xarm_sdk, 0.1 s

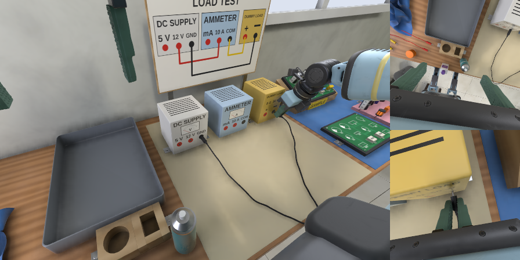R 541 -611 851, 41 -2 -91, -5 -100 0, 12. L 431 -16 1161, 0 0 -100, 0 -100 0, 110. Base. Head -30 40. Camera 212 -42 1240, 67 -38 -64, -50 -87 0
right.set_servo_cartesian([541.3, -610.9, 851.3, -179.9, -24.0, -3.2])
right.set_gripper_position(89)
left.set_servo_cartesian([431.3, -16.0, 1161.1, -180.0, 0.0, 0.0])
left.set_gripper_position(850)
base.move(0.0, 0.0, 0.0)
head.move(-29.8, 39.8)

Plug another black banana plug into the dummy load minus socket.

right.set_servo_cartesian([551.4, -613.2, 852.2, -180.0, -24.3, -3.3])
right.set_gripper_position(2)
left.set_servo_cartesian([431.6, -16.1, 1160.9, -180.0, 0.0, 0.0])
